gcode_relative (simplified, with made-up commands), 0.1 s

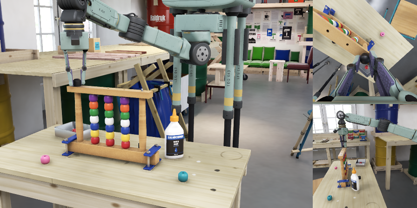R 875 -178 251, -1 0 -100, 64 -77 0, 24. Camera 1731 499 414, -88 -41 -23, -42 91 0

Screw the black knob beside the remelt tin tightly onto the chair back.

G91 G1 X0.1 Y-0.9 Z0.0 A0.1 B-0.4 C-13.0 S0.0
